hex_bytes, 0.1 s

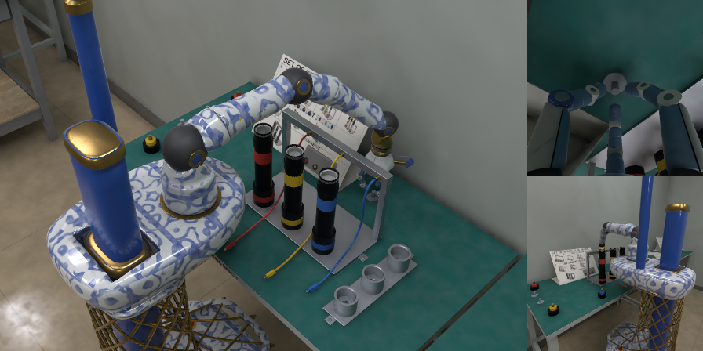R 341 1361 1416, -1 100 -1, -63 -1 -78, 29, tips 0 -22 147, 20 12 146, -19 11 147. Base. Camera 2132, 0 68 73, 100 0 0

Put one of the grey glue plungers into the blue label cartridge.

7F67FF835800800800DDB8008137FF7F47F97F38117F77FF800800800
